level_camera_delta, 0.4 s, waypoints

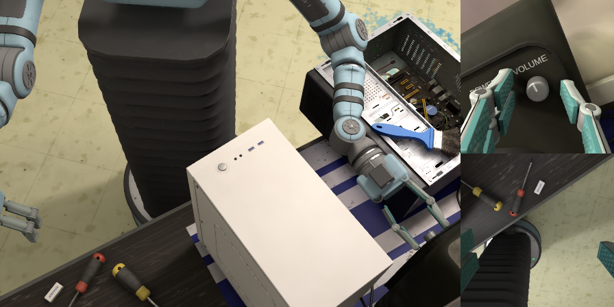R -414 897 332, 0 100 0, -100 0 9, 120. L 348 901 327, 52 0 -85, -77 44 -47, 51. Camera 2023, 0 88 47, 100 0 0

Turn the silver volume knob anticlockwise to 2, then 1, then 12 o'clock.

R500500500 L489500519500500500499
